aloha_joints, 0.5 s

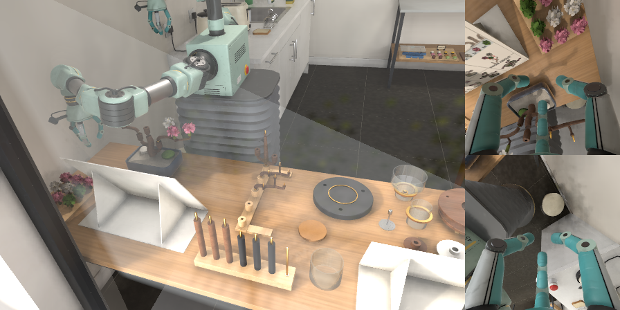R joints 141 35 -103 107 -85 117 -83, 366 -153 1180, 0 0 -100, 40 -92 0, 33, tips 0 -24 146, 21 12 146, -21 12 146. L joints 114 80 -105 109 -124 119 -12, 390 463 958, 0 0 -100, 100 -1 0, 51, tips 0 34 147, 28 -16 146, -29 -17 147. Torso joints 305. Base. Camera -483 1297 1577, 29 -77 -57, -95 -30 -8
[1.987, 1.389, -1.827, 1.903, -2.162, 2.083, -0.202, 0.36, 0.000, 0.034, 0.147, 0.028, -0.016, 0.146, -0.029, -0.017, 0.147, 2.467, 0.619, -1.798, 1.875, -1.481, 2.044, -1.455, 0.23, 0.000, -0.024, 0.146, 0.021, 0.012, 0.146, -0.021, 0.012, 0.146, 0.305, 0.000, 0.000, 0.000]

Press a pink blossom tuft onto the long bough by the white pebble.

[1.993, 1.400, -1.826, 1.916, -2.166, 2.089, -0.202, 0.36, 0.000, 0.034, 0.147, 0.028, -0.016, 0.146, -0.029, -0.017, 0.147, 2.473, 0.622, -1.792, 1.885, -1.477, 2.045, -1.445, 0.23, 0.000, -0.024, 0.146, 0.021, 0.012, 0.146, -0.022, 0.012, 0.146, 0.305, 0.053, 0.000, -0.015]
